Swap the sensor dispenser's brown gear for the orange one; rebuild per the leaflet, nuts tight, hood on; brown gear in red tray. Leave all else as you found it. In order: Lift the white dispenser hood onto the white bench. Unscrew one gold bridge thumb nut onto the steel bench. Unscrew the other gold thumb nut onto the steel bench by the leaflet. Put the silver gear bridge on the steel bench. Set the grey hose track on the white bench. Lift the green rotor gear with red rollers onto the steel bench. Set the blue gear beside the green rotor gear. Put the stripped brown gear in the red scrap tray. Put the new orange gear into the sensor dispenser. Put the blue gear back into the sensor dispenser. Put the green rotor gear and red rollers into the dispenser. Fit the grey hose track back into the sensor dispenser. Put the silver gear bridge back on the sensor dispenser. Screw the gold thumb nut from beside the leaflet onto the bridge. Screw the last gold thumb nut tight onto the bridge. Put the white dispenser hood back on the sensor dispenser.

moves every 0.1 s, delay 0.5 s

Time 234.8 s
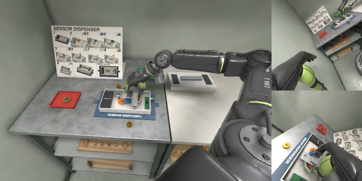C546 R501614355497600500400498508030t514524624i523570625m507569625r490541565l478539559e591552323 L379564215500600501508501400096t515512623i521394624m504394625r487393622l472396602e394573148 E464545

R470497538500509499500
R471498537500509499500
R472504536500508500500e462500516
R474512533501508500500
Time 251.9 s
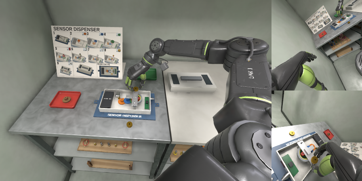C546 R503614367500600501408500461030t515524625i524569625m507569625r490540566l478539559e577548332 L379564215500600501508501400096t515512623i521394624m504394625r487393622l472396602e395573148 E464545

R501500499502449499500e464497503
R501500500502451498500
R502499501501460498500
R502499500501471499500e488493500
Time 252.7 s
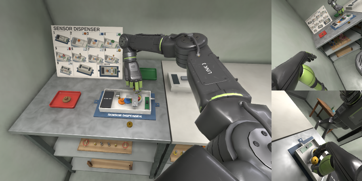C546 R502613366499600500534500406029t515524625i524569625m506568625r490540566l478539559e542548341 L379564215500600501508500400096t515512623i521394624m504394625r487393622l472396602e395573148 E464545

hold
Rt500502500m500499500
Rt500506500i500496500m500495500
hold
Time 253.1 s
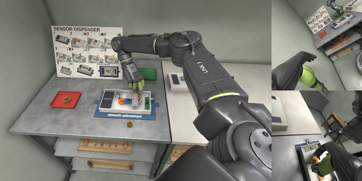C546 R502614366500600500558500418030t515524625i524569625m507569625r490540566l478539559e539547341 L379564215500600501508501400096t515512623i521394624m504394625r487393622l472396602e395574148 E464545

Rt500505500i500496500m500495500
R501499500500499500500t500500499i500495500m499500500
hold
Rt500503500i500500499m500498500
Rt501508499i499499499m500496499r500500499l501500499
Rt501509498i499498499r500500497l501500497
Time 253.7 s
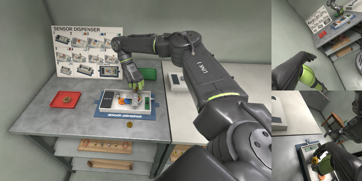C546 R503614367500600500557500418024t515528625i524567625m507566625r490540566l478539559e539547341 L379564215500600501508501400096t515512623i521394624m504394625r487393622l472396602e395574148 E464545

R501500500500514501500i500496499m500496498
R501500499500535501500t500508498i500496499m500495498r500500497l501500497
R502499499500548501500r500500497
R502499500499551501500r500500497l500501498e530502499 Le500500499
R501499500499551501500t501509498i499496499r500500497l500500498
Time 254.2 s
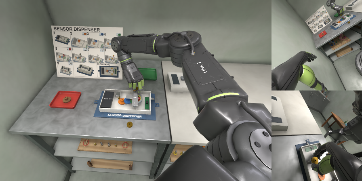C546 R502614367500600500558500419020t515530625i523564625m506565626r490540565l479539559e539547341 L379564215500600501508501400096t515512623i521394624m504394625r487393622l472396602e395574148 E464545

R501498500500552501500t502510497m500494498r500500497l500501498
R501498500500551501500t502511497i499495499l500501498e547498490
R501498501499551501500r499501498
R500498501499552501500l500501499
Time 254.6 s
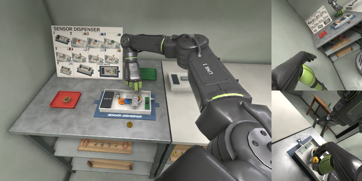C546 R503614367500600501518501402019t515530624i524564625m506565625r490540562l479539556e545549341 L379564215500600501508501400096t515512623i521394624m504394625r487393622l472396602e395574148 E464545

R500498500500552501500i499494498m500493497r500501499l500501499e544495481
R501498500501549501500
R501498501501543501500r500501499l500501499
R501498501500539501500
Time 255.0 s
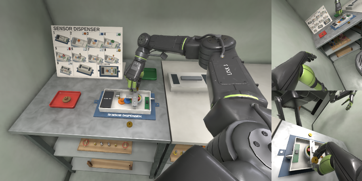C546 R503614366501600500437501423019t515531624i524564625m506565625r491540558l479540553e562548338 L379564215500600501508501400096t515512623i521394624m504394625r487393622l472396602e395573148 E464545

R500497501500536501500
R500497501500534501500r500502499
R500498500500532501500
R500498500500532501500
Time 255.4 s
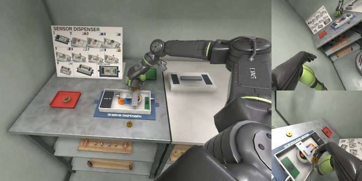C546 R502614366501600500401501487018t516531624i524565625m507565625r490541557l478541552e581547330 L379564215500600501508501400096t515512623i521394624m504394625r487393622l472396602e395573148 E464545

R500498500500533500500
R500498500500534500500
R499498500500537500500
R499499500499542500500
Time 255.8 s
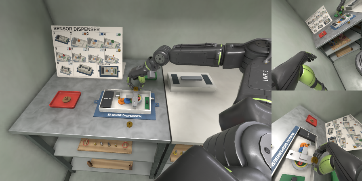C546 R503614366501600499406501533018t516531624i524565625m507564625r490542556l478542551e588546325 L379564215500600501508501400096t515512623i521394624m504394625r487393622l472396602e395573148 E464545

R500499501499546501500
R500499501500549500500
R500499501500551499500
R500499501499552500500e453497519
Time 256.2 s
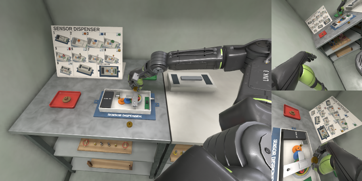C546 R502614366501600500438501578018t516531624i524564625m507564625r490543556l478542551e588546325 L379564215500600501508501400096t515512623i521394624m504394625r487393622l472396602e395573148 E464545

R501500501499553500500
R501500500499553499500
R501500500499553499500e458504509
R501500500498552500500e461499506
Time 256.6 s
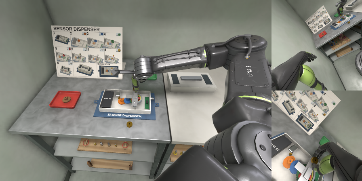C546 R502614366500600500493500600019t516530624i524564625m506564625r490543556l478542551e578546332 L379564215500600501508501400096t515512623i521394624m504394625r487393622l472396602e395573148 E464545

R501500500498547500500e467490503
R501499500499536500500e475487501
R501499499499524500500
R501499499499512500500
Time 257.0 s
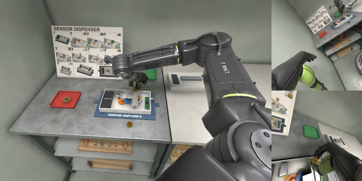C546 R502614367499600500573500569019t515530624i524563625m506563625r490543556l478542551e559546339 L379564215500600501508501400096t515512623i521394624m504394625r487393622l472396602e395573148 E464545

hold
hold
R501500500500497500500t502510498i499497500m500496499
R501499500500491500500t501504500i500499500m500498500
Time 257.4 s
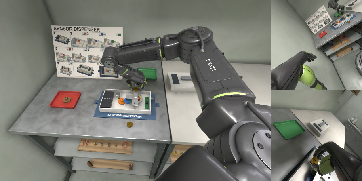C546 R502614367500600501599500514019t514530624i524563625m506564625r490543556l478542551e545543340 L379564215500600501508501400096t515512623i521394624m504394625r487393622l472396602e395573148 E464545

R502499500500474500500t500499500i500501500m500501500
R502500500500458500500t499497500i500502500m500503500e520491498
R502499500500451500500t499496499i500504499m500504499
R502499499500450500500i500502500e534492494
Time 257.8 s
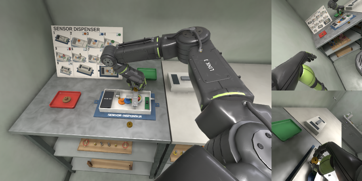C546 R502614367500600500600500509019t515530624i524563625m506564625r490543556l478542551e544544340 L379564215500600501508501400096t515512623i521394624m504394625r487393622l472396602e395573148 E464545

R502499499501449500500i500501500m500501500
R501499499501448500500t500499500i500501500r500498504l500499503e542499489
R501499500501449500500i500501500m500501500
R501499500500450500500m500501500r500498507l501498505
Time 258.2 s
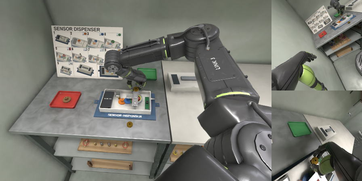C546 R502614367500600500586500552024t515527625i524565625m506566625r490543556l478542551e549542340 L379564215500600501508501400096t515512623i521394624m504394625r487393622l472396602e395573148 E464545

R501499500500449501500l500499503
R501499500501450501500i500501500r500500503l500500503
R502498501501455501500r500500502l500500502
R501499501500461501500r500500502
